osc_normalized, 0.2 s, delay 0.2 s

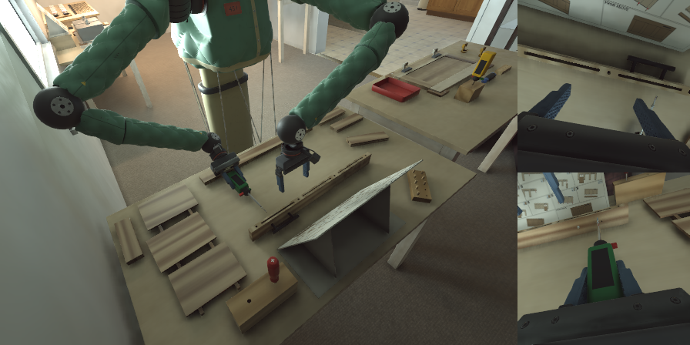R 501 -312 52, 90 2 -44, 3 -100 0, 42. L 680 -179 122, 10 0 -100, 2 -100 0, 104. Base. Camera 1155 -610 782, -62 38 -69, 57 82 -7

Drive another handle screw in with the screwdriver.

[0.000, 0.000, 0.000, 0.000, 0.000, 0.000, 0.42, 0.116, -0.214, -0.087, -0.001, 0.060, 0.001, -0.88, 0.000, 0.000, 0.000]
